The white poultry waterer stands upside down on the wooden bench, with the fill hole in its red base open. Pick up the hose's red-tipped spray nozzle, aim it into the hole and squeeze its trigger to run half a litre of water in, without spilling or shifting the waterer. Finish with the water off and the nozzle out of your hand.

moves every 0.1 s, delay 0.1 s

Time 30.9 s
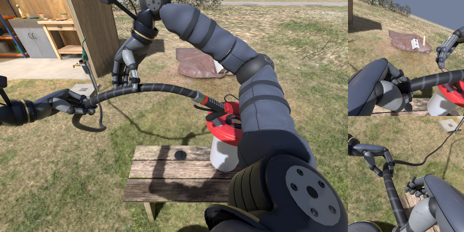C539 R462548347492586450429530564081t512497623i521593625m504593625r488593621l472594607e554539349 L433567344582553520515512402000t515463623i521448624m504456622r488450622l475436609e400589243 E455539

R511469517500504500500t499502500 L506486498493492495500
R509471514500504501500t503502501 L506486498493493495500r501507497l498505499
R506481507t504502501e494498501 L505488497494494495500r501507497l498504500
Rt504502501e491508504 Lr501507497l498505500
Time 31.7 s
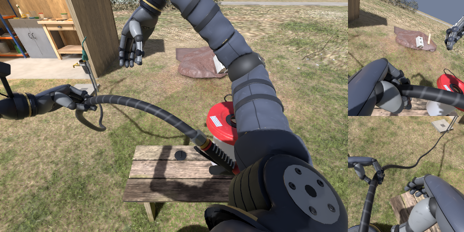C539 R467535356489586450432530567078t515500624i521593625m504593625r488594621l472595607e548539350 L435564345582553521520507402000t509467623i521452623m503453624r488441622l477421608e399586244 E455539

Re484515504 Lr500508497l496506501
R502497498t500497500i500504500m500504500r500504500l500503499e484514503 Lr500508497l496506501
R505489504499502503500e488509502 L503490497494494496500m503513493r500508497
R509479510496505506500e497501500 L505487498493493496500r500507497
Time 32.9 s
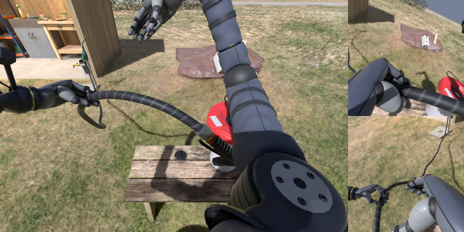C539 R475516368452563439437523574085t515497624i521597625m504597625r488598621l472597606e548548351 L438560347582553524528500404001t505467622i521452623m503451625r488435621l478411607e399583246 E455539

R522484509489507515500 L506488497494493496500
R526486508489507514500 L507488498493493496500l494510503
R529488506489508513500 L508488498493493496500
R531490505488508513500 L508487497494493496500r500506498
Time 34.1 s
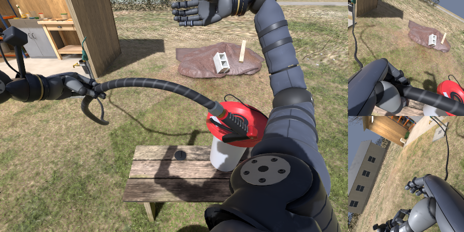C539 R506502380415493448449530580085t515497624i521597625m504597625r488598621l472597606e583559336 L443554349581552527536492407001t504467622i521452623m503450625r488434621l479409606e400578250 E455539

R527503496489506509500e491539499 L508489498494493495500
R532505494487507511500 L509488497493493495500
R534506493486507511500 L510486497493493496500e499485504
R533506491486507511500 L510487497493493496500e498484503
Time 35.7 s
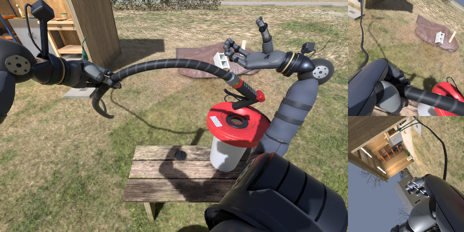C539 R550522372432429519450564558085t515497624i521597625m504597625r488598621l472597606e572610318 L456547352580552529544481412001t503467622i521453623m503450625r488433621l479407605e401563254 E455539

R517520486484505508500 L513487496e502483503
R516522486484505508500 L511488495494494494500e501483502
R514523487484505507500 L510489495e501483502
R513524488483504507500 L510490495495493495500e500484501
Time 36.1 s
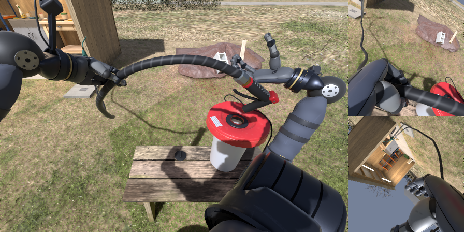C539 R557532369443430542446571545085t515497624i521597625m504597625r488598621l472597606e571617310 L460546352580552529545480413001t503467622i521453623m503450625r489433621l479406605e401559255 E455539

R512524488483504507500 L510490495e501485502
R513524489483504506500e499505489 L510489495495493495500e501483501
R512524488483504506500e502508481 L510490495l493514505e502483501
R512525489483504507500e505508477 L510490496e502484501
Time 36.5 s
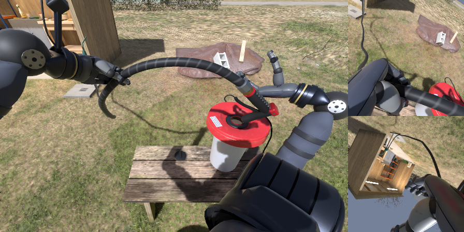C539 R563543366453438563442575530085t515497624i521597625m504597625r488598621l472597606e570621302 L463545353580552530545480413001t502468622i521453623m503450625r489433621l480406604e401555254 E455539

R513524489483504507500e505506479 L509489495494493494500r499505499e502483501
R514524489483504506500e504505482 L509490495l493514505e502483500
R514524489483504506500 L507490495e501485499
R514522490484504505500 L506491495r499505499e501486499
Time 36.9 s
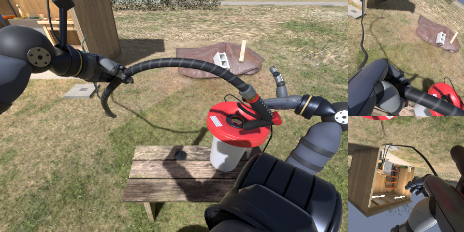C539 R568555363463453580435575514085t515497624i521597625m504597625r488598621l472597606e572624293 L465544353580552530546480413002t501468622i521453623m503449625r489432621l480404604e401550254 E455539

R513520491486504505500e506501482 L505491494494492495500e502488501
R511517492489503504500e508499478 L505491494e503490501
R509512493492502503500e509499479 L504491494494493494500r499505499
R506506495495501502500e507498486
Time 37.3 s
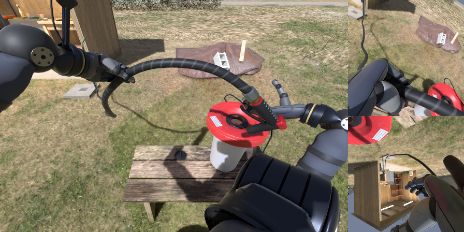C539 R574565361470469590431572502085t515497624i521597625m504597625r488598621l472597606e575624285 L466543353579553531547481414002t501468622i521453623m503449625r489431621l480404604e401548254 E455539

R503501496e503499494 L503492495
hold
hold
hold
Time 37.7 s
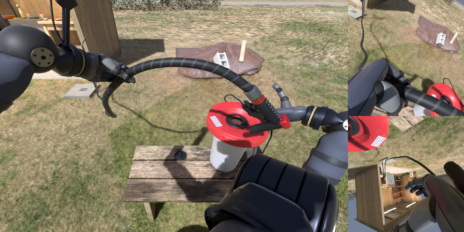C539 R575567361471473592429571499085t515497624i521597625m504597625r488598621l472597606e577624282 L466543353580552531546481413002t501468622i521453623m503449625r489431621l481403604e401549254 E455539

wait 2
R501498495
R502497494
R502497494
hold
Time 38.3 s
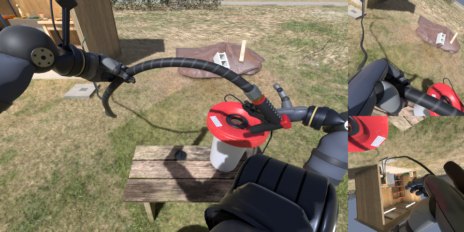C539 R575567360471473592429571499085t515497624i521597625m504597625r488598621l472597606e577624281 L466543353580552531546481413002t501468622i521453623m503449625r489431621l481403604e401549254 E455539

hold
hold
R506499499
R512500501
R520501503
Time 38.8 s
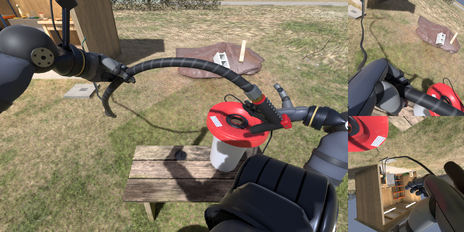C539 R576567360471473592429571499085t515497624i521597625m504597625r488598621l472597606e577623282 L466543353580552531546481413002t501468622i521453623m503449625r489431621l481403604e401549254 E455539

R526503506
R531503508
R533503508
R533503507500501499500 L504492495495492495500
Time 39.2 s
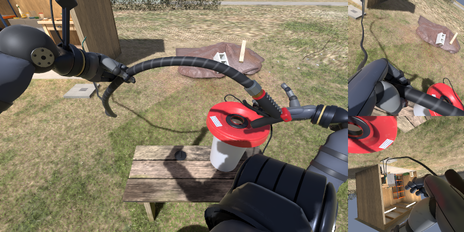C539 R586568364471473592429571499085t515497624i521597625m504597625r488598621l472597606e581621283 L466543353580552531546480414002t501468622i521453623m503449625r489431621l481403604e401549254 E455539

R531501505500501498500e519486494 L504492495496491494500
R527498501500501497500e520485491 L503493495498490493500
R524495497500501496500 L503494495500489493500
R520493494500502494500 L504494495502488493500
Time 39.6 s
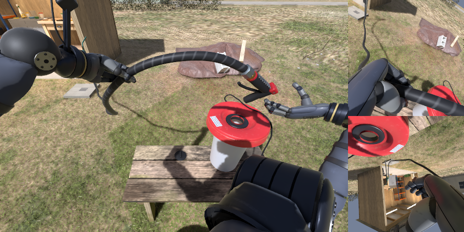C539 R598569367471474592431573499085t515497624i521597625m504597625r488598621l472597606e588615282 L466543354579550535549481415001t501468622i521453623m503449625r489431621l480404604e400549253 E455539

R517492493500502493500 L504494495503488492500
R515492492500501493500 L505496496503488492500
R512492491499501493500e513488490 L507497496503487491500
R508493491499501494500e513488486 L509498497503486491500
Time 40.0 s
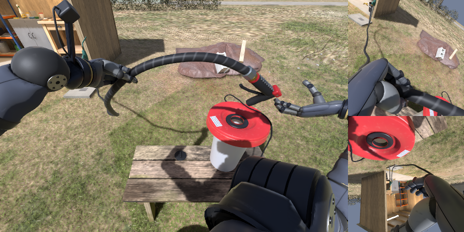C539 R606567366470477593439579500085t515497624i521597625m504597625r488598621l472597606e594610281 L467544355577543547557488418002t501468622i521453623m503449625r489431621l480404604e398553252 E455539

R505493491500501494500e510490487 L511499498502486491500
R503493491500501494500 L512500499502486491500r499505499e509499508
R501494492500501494500e503499498 L514501500502486491500e510494509
R500494493500501494500e503495495 L515501500501486491500e513493511
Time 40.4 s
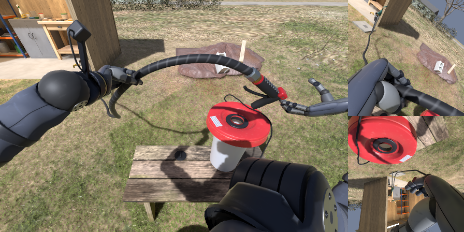C539 R608564364469481593447585499085t515497624i521597625m504597625r488598621l472597606e598605277 L470546357573533560565493424002t501468622i521453623m503449625r489431621l480404604e399556253 E455539

R500493493500501495500e503494494 L518501500501486490500e516493513
R500495493499501496500 L521504499501487490500e519493516
R501497494500501497500 L525505499500488491500e522494518
Re500500500 L528506499499488491500e527499519
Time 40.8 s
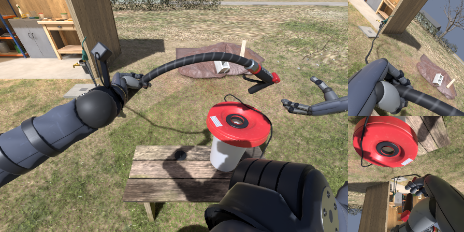C539 R607563362469485594453588499085t515497624i521597625m504597625r488598621l472597606e600604275 L476551360567523571573496432002t501468622i521453623m503449625r489431621l480404604e404556257 E455539

R501498496 L530506498499489491500e530505519
L530506497498490491500e531508518
L529505496497491492500e530507516
L527504496496493492500e528505514
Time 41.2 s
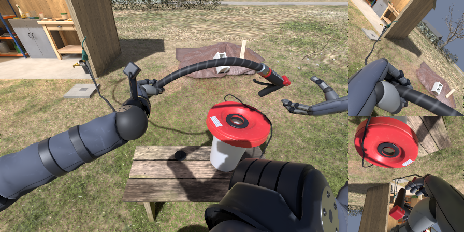C539 R607563362469485594455589499085t515497624i521597625m504597625r488598621l472597606e599604274 L486556361561517577579497438002t501468622i521453623m503449625r489431621l480403604e413559263 E455539

L525502495496494492500r499505499e526504512
L519500495495494492500e523504510
L514497494495494492500e518500508
L509495493e514500506
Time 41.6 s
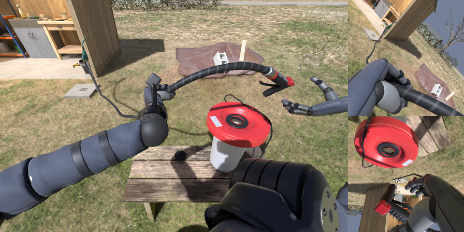C539 R607563362469485594455589499085t515497624i521597625m504597625r488598621l472597606e599604274 L494561362560515579580497440002t501468622i521453623m503449625r489431621l480403604e420562266 E455539

Le510500504
hold
hold
hold
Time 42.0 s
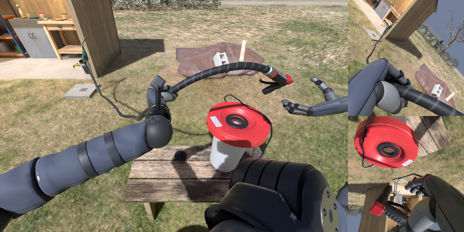C539 R607563362469485594455589499085t515497624i521597625m504597625r488598621l472597606e599604274 L496561362559515579580497441002t501468622i521453623m503449625r489431621l480403604e421562267 E455539

L504492494
hold
L504492494
hold
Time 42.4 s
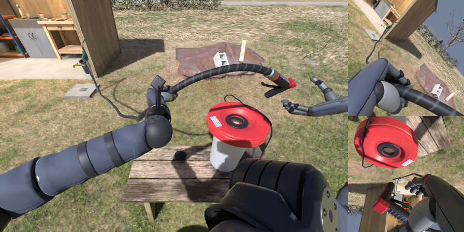C539 R607563362469485594454589499085t515497624i521597625m504597625r488598621l472597606e599604274 L496561362559515579580497441002t501468622i521453623m503449625r489431621l480403604e421562267 E455539

hold
hold
hold
hold
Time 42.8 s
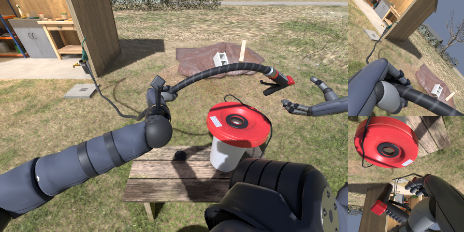C539 R607563362469485594455589499085t515497624i521597625m504597625r488598621l472597606e599604274 L496561362559515579580497441002t501468622i521453623m503449625r489431621l480403604e421562267 E455539

hold
hold
hold
hold
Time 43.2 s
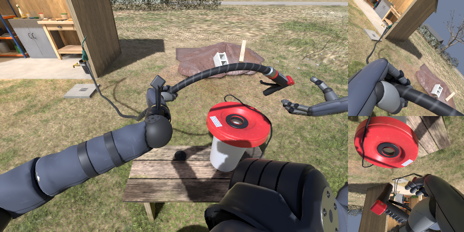C539 R607563362469485594455589499085t515497624i521597625m504597625r488598621l472597606e599604274 L496561362559515579580497441002t501468622i521453623m503449625r489431621l480403604e421562267 E455539

hold
hold
R499495498 L503491495494495491500
R497492499500500499500 L502490497
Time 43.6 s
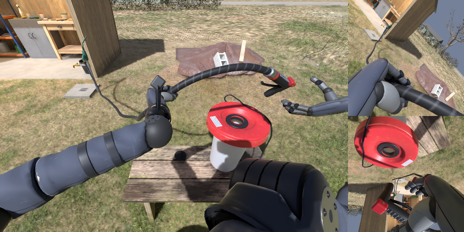C539 R607563362469485594455589499085t515497624i521597625m504597625r488598621l472597606e599604274 L496561362559515579580497441002t501468622i521453623m503449625r489431621l480403604e421562267 E455539

R494488501500499498500 L501489499494495490500
R491484503500499498500 L500488501493495489500
R489480505500499498500 L499487503493495489500
R488479505500499497500 L499486504493496488500
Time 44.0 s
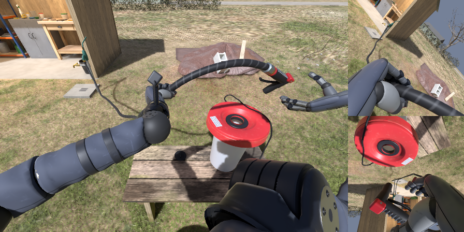C539 R604559364468486594456590498085t515497624i521597625m504597625r488598621l472597606e601602277 L494560364559515579580493441002t501468622i521453623m503449625r489431621l480403604e422562267 E455539

R487478505500499497500 L498485504492496488500e509490505
R487477505500499497500 L498485504492495488500e507484504
R488477506500499498500 L498485504493495488500e509484505
R488478506500500498500 L499485504493496488500e508486504
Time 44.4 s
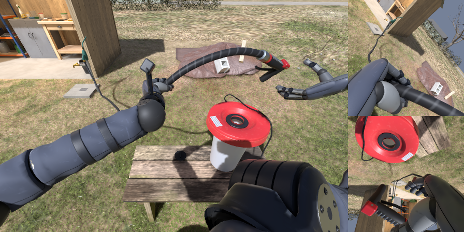C539 R599550367466489593460592497085t515497624i521597625m504597625r488598621l472597606e605595282 L492556369560514578580487441002t501468622i521453623m503449625r489431621l480403604e422558267 E455539

R487478505500500497500 L498485505492496488500e507486504
R487479504500499497500e504490507 L498486504492496487500e508485503
R489480504500499498500e504483514 L498486503493495488500e508485503
R491481504499499498500 L499487502493495488500l492515506e507486502
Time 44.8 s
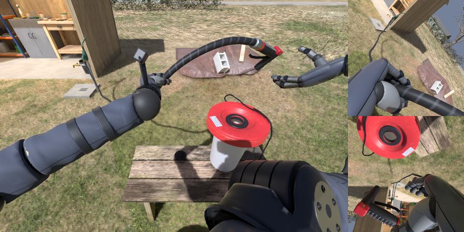C539 R593542371465491593464593496085t515497624i521597625m504597625r488598621l472597606e607588287 L490554373561514578579481441002t501468622i521453623m503449625r489431621l480403604e422554267 E455539

R493485502500499498500 L501488500
R495490500 L502489499494496490500
L503491496
hold
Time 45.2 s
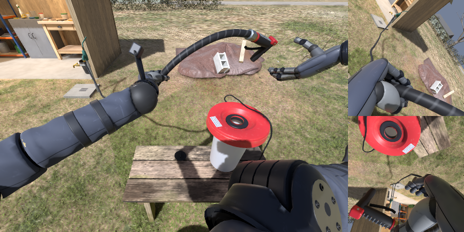C539 R589537374464492593467594495085t515497624i521597625m504597625r488598621l472597606e608583292 L488553376561513578578477442002t501468622i521453623m503449625r489431621l480402603e423551268 E455539

R501498496500500500500
hold
hold
hold
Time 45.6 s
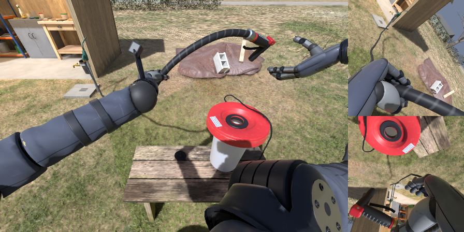C539 R589537374464493593467594494085t515497624i521597625m504597625r488598621l472597606e608583292 L488552376561513578578477442002t501468622i521453623m503449625r489431621l480402603e423551268 E455539

hold
hold
hold
hold
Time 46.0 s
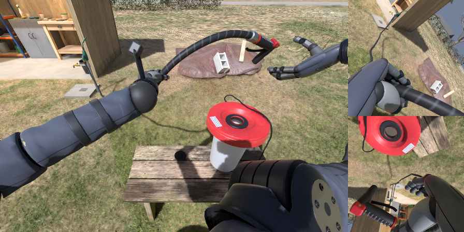C539 R589537374464493593467594494085t515497624i521597625m504597625r488598621l472597606e608583292 L488552376561513578578477442002t501468622i521453623m503449625r489431621l480402603e423551268 E455539

hold
hold
hold
hold
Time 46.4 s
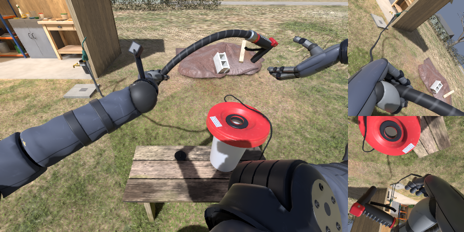C539 R589537374464493593467594495085t515497624i521597625m504597625r488598621l472597606e608583292 L488552376561513578578477442002t501468622i521453623m503449625r489431621l480402603e423551268 E455539

hold
hold
hold
hold
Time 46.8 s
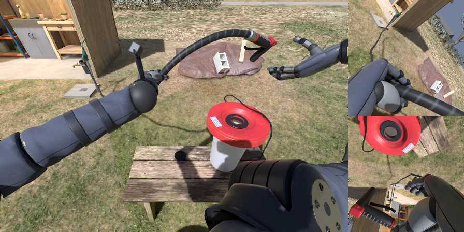C539 R589537374464493593467594495085t515497624i521597625m504597625r488598621l472597606e608583292 L488552376561513578578477442002t501468622i521453623m503449625r489431621l480402603e423551268 E455539

R501500496e500502501 L504494494e506499502
R501503496e500506501 L504498494e506503502
R501508496e500511501 L504504494e506508502
R501513496e500516501 L504508494e506513502
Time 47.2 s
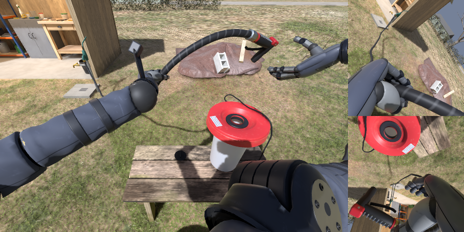C539 R589536374464493593467594495085t515497624i521597625m504597625r488598621l472597606e608583292 L488552376561513578578477442002t501468622i521453623m503449625r489431621l480402603e423551268 E455539

R501518496e500520500 L504512494e506517502
R500522497e500523498 L504516494e506520502
R500524497e500524497 L504519494e506522502
R501523496e500524498 L504518495e506522502
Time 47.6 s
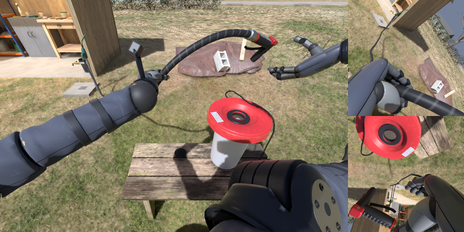C539 R589537374464493593467594495085t515497624i521597625m504597625r488598621l472597606e608583292 L488552376561513578578477442002t501468622i521453623m503449625r489431621l480402603e423551268 E455539

R501521496e500523499 L504517495e506521502
R501520496e500522500 L504515494e505520502
R501520497e500522501 L504514494e505520502
R500520497e500522501 L503514495e505520502
